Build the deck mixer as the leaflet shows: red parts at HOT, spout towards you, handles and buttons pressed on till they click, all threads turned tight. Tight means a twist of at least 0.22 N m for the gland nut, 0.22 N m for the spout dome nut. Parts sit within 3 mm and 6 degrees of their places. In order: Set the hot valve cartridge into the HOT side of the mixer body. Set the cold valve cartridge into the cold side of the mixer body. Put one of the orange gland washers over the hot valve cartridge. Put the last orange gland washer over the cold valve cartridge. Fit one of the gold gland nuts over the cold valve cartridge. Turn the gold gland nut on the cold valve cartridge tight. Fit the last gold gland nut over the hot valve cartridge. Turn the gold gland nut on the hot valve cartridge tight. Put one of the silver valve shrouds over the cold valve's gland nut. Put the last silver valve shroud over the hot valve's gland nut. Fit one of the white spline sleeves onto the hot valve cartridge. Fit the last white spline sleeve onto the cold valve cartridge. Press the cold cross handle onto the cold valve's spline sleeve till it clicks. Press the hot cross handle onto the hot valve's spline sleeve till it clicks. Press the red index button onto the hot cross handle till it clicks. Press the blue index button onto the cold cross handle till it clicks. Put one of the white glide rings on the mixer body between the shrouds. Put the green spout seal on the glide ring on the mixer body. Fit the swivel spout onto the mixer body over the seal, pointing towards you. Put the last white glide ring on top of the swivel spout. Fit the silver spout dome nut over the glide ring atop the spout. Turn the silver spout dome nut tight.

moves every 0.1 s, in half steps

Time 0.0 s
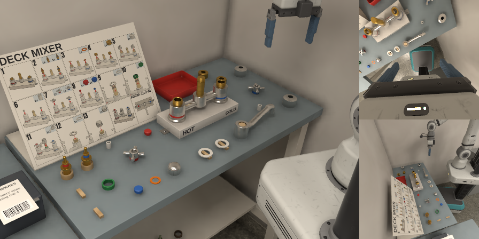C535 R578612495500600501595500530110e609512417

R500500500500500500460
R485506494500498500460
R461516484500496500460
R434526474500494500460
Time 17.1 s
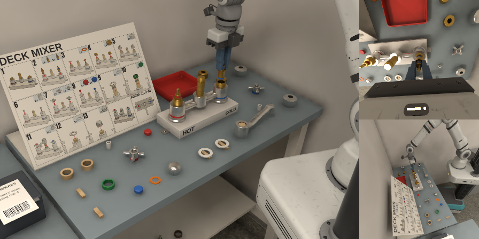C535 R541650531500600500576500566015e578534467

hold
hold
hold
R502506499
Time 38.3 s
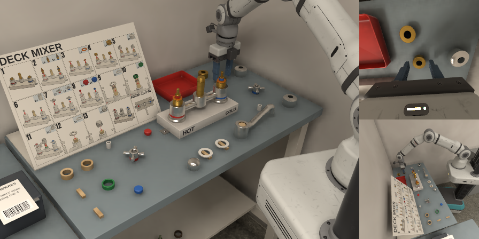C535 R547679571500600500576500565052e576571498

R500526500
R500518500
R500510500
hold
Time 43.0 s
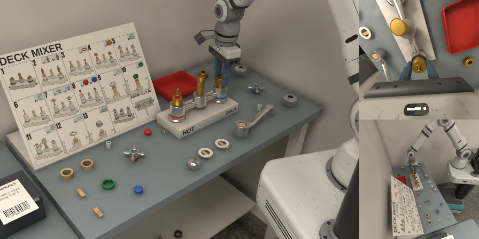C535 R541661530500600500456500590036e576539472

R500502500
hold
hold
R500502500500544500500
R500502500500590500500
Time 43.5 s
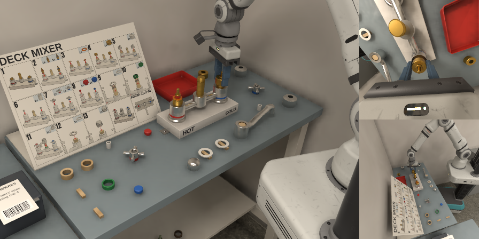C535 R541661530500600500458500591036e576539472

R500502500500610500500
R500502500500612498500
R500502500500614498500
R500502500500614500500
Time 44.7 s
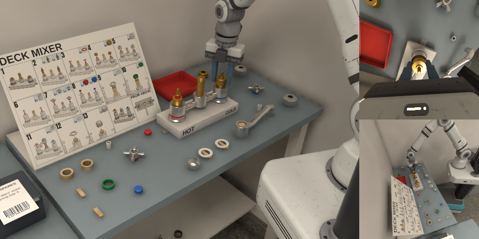C535 R542662530500600500588500453036e576539472

R500502498500612498500
R500502498498612500500
R500502498498612500500
R500502498498612500500
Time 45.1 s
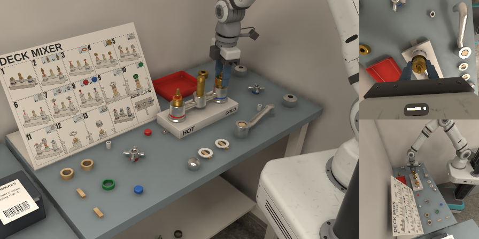C535 R542662530500600500527500404036e576539472

R500502498500612498500
R500502500500612498500
R500502500498612500500
R498502500500604500500
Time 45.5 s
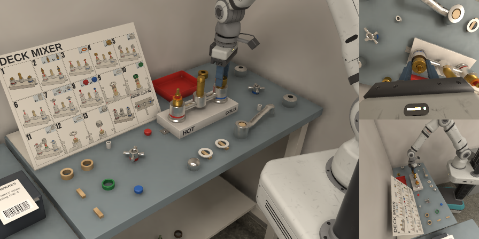C535 R542662530500600500449500414036e576539472

R500502500500568500500
hold
hold
hold
R500502500500500500510
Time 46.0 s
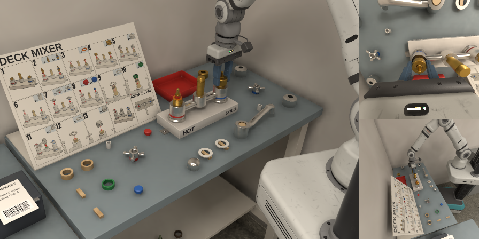C535 R542662530500600500426500433036e576539472

R500502500500500500508
hold
hold
hold
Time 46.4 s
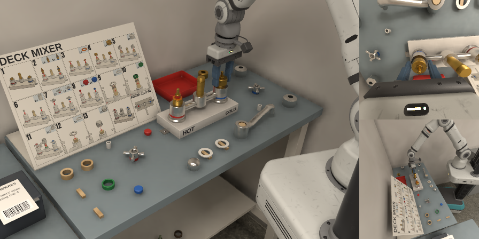C535 R542662530500600500426500433044e576539472

hold
R500498500500474500500
R500500500500430500500
R500500500500398500500
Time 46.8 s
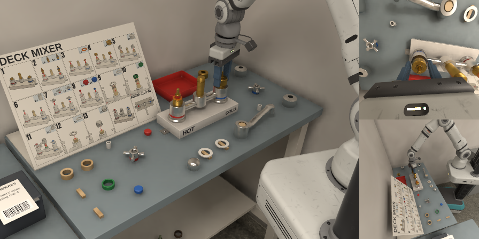C535 R542662530500600500451500413044e576539472

R500500500500388500500
R500498500500386502500
R500498500500384502500
R500500500500384500500
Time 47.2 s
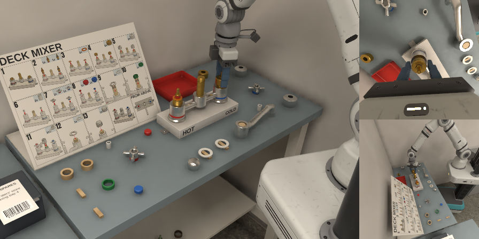C535 R542662530500600500531500405044e576539472

R500500500500386500500
R500500500500386500500
R500500500500386500500
R500500498500384500500
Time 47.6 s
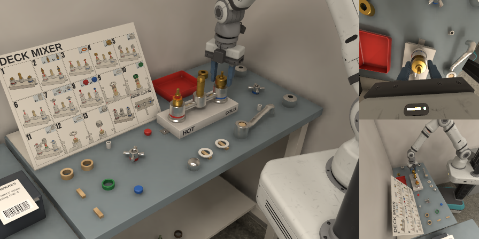C535 R542662530500600500591500458044e575539472

R500500498500384502500
R500498500500386502500
R500498500500386500500
R500500500500386500500
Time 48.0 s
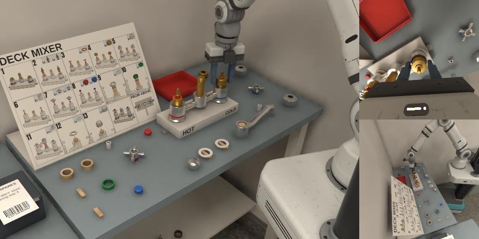C535 R542662530500600500592500539044e576539472

R500500500500384500500
R502500500500384500500
R500500500500386500500
R500500500500386500500
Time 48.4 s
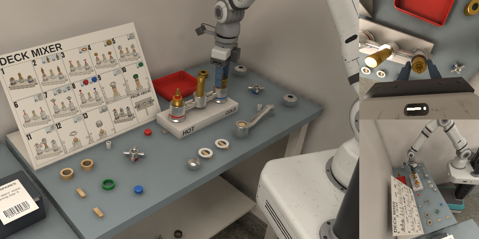C535 R542662530500600500534500594044e575539472

R500500500500386502500
R500498500500386502500
R500498500500384500500
R500498500502384500500
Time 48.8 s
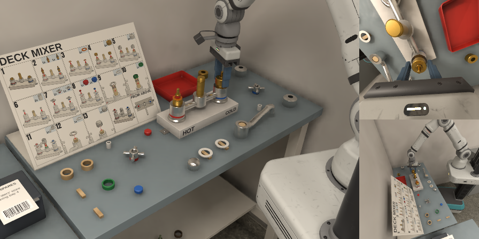C535 R542662530500600500453500588044e576539472

R500500500500386500500
R500500500500386500500
R500500500500384502500
R500500498500410502500
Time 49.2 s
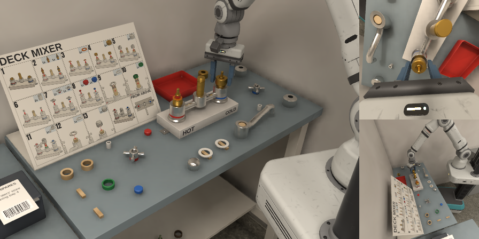C535 R542662530500600500403500526044e575539472

R500500498500454500500
R500500500
hold
hold
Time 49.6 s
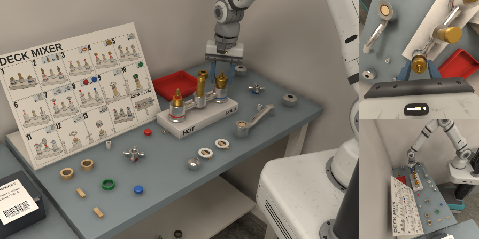C535 R542662530500600500401500515044e575539472

R500498500500500500488
hold
hold
hold
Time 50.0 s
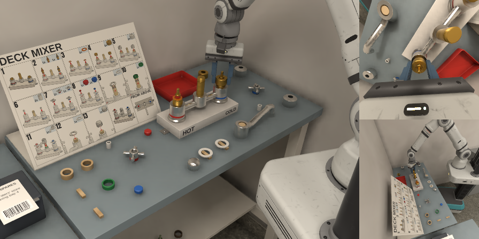C535 R542662530500600500401500515036e575539472

hold
hold
R500500498500526500494
R500500498500570500500
R500500498500602500500
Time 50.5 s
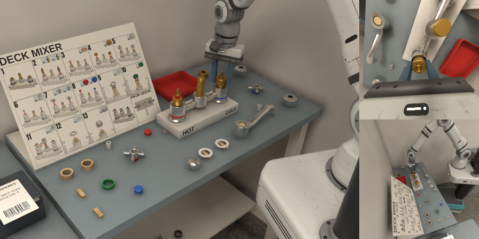C535 R542662530500600500407500536036e575539472

R500500498500614500500
R500500498500614500500
R500500498500614498500
R500500498500614498500
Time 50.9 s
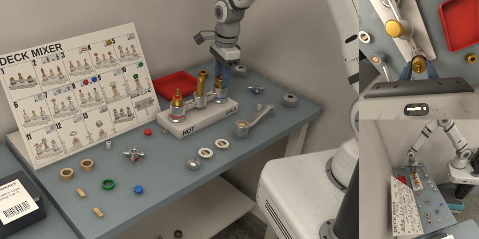C535 R542662530500600500463500593036e576539472

R500500498500616498500
R500500498500616500500
R500500498500616500500
R500500498499614498500
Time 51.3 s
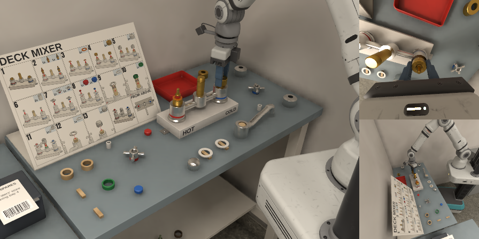C535 R542662530500600500553500585036e576539472

R500500498498614500500
R500500498500614500500
R500500498500616498500
R500500498498616500500
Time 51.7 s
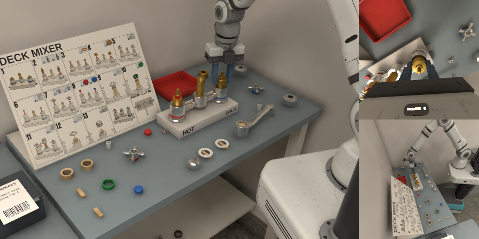C535 R542662530500600500598500518036e576539472

R500500498498614500500
R500500498499614498500
R500500498499616498500
R500500498499616498500
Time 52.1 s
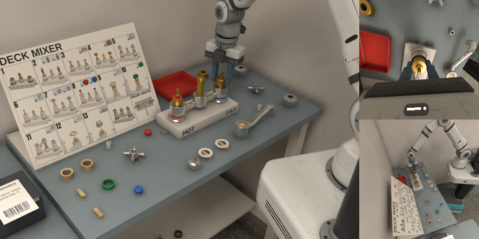C535 R542662530500600500586501448036e576539472

R500500498499614498500
R500500498498614500500
R500500498498616500500
R500500498498616500500
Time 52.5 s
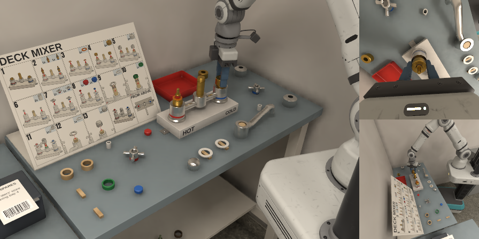C535 R542662530500600501509501400036e576539472

R500500498498616500500
R500500498498614500500
R500500498498614500500
R500500498498590500500
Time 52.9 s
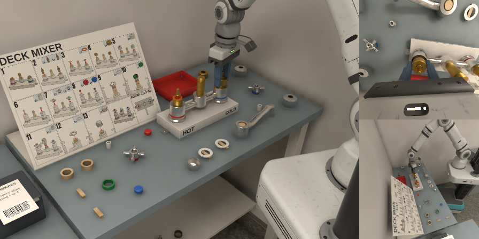C535 R542662530500600501441501419036e576539472

R500500498498546500500
R500500498498514500500
hold
hold
R500500498498500500510
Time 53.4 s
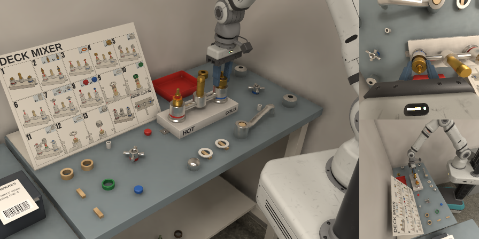C535 R542662530500600501426501433036e575539472

R500500498498500500508
hold
R500500500
hold
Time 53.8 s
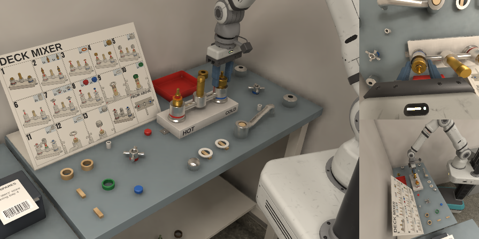C535 R542662530500600500426500433044e575539472

hold
R500498500500474500500
R500498500500430502500
R500500500500398502500
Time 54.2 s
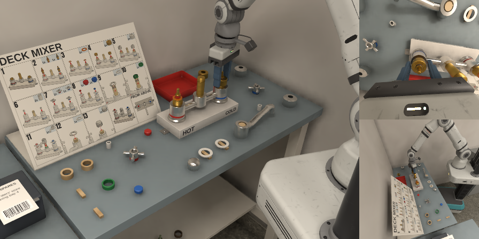C535 R542662530500600500451500413044e575539472

R500500500500388500500
R500500500500386500500
R500498500500384502500
R500498500500384502500
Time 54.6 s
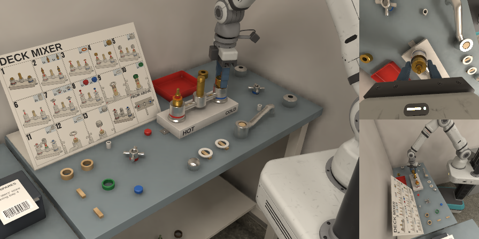C535 R542662530500600500531500405044e575539472

R500500500500386500500
R500500500500386500500
R500500500500386502500
R500498500500386502500
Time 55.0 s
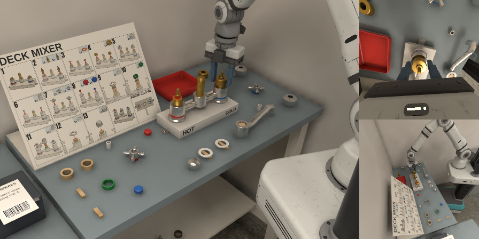C535 R542662530500600500591500458044e575539472

R500498498500384500500
R500500498500384500500
R500500500500386502500
R502500500500386502500
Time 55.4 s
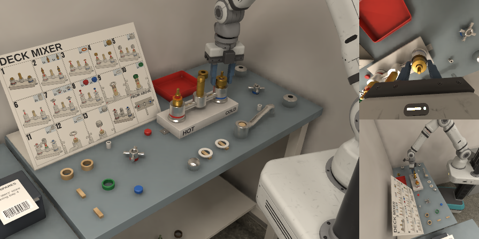C535 R542662530500600500592500539044e575539472

R500500500500386500500
R500500500502384500500
R500498500500384500500
R502498500500386500500
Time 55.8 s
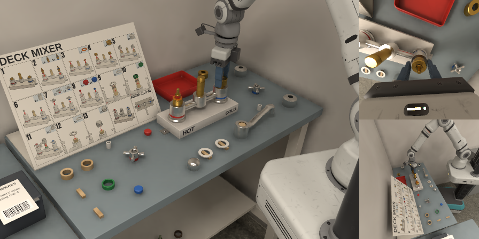C535 R542662530500600500543500590044e575539472

R500500500500386502500
R500500500500386502500
R500500500500386500500
R500498500500384500500
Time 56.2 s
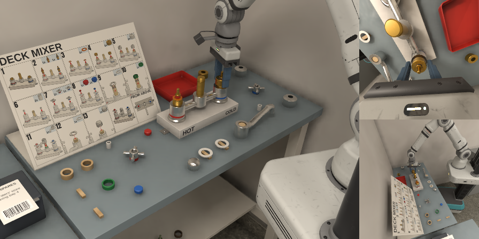C535 R542662530500600500453500588044e575539472

R500500498500384500500
R500500500500386502500
R500500500500386502500
R500498500502410500500
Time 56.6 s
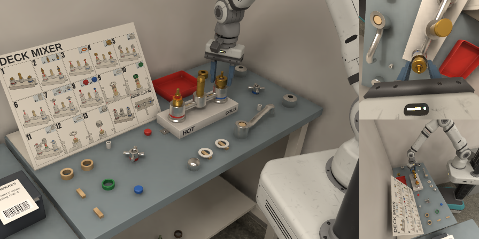C535 R542662530500600500404500527044e575539472

R500498498502454500500
hold
hold
hold
R500500500500500500488
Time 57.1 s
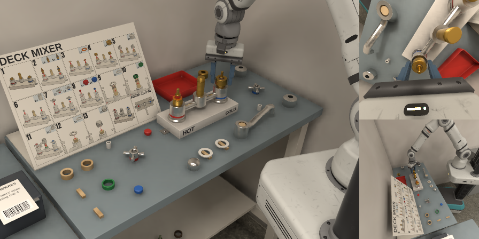C535 R542662530500600500401500516044e576539472

hold
hold
hold
hold
hold
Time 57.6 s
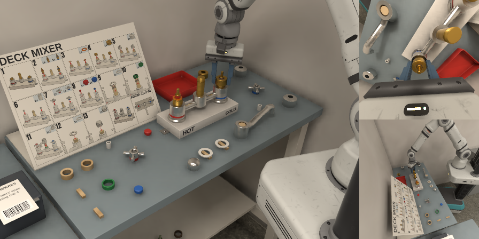C535 R542662530500600500401500515037e575539472

R500500500500524500493
R500500500500568500504
R500500500500602500500
R502500500500614500500
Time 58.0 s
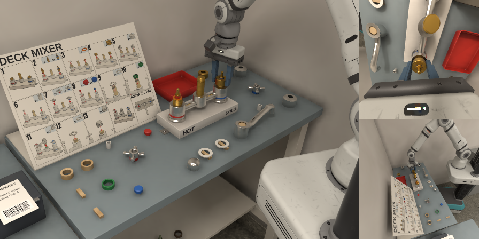C535 R542662530500600500416500554036e575539472

R502500500498616500500
R502500500498616500500
R502500499500614498500
R502500499499614498500
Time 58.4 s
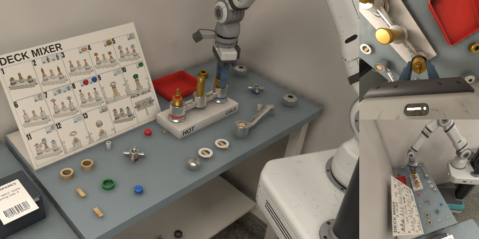C535 R541662530500600501493499600036e575539472

R502500499498614500500
R502500499498616500500
R502500499498616500500
R502500499498614500500
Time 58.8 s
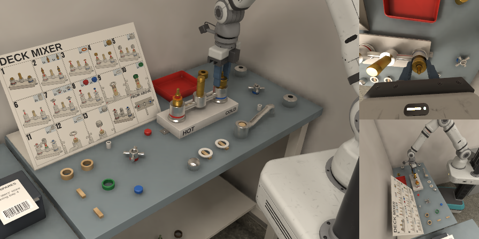C535 R542662530500600500569500572036e575539472

R502500499498614500500
R500500498498616500500
R500500498498616500500
R500500498498614500500
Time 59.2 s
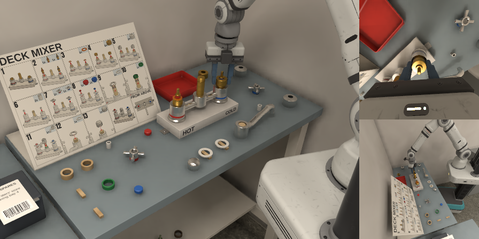C535 R542662530500600500600500508036e575539472

R500500498500614500500
R500500498500616498500
R500500498500616498500
R500500498500614500500
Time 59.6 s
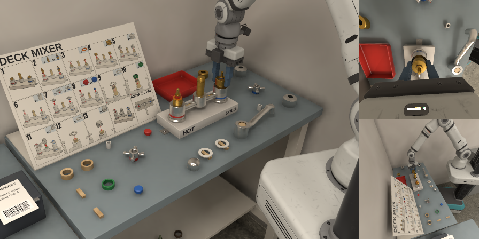C535 R542662530500600500566500425036e575539472

R500500498498614500500
R500500498498614500500
R500500498498616500500
R500500498498616500500
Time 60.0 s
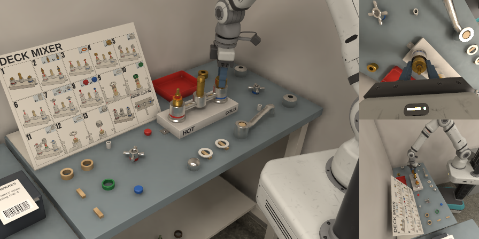C535 R542662530500600500489500401036e576539472

R500500498498616500500
R500500500498614500500
R500500500498590500500
R500500500498546500500
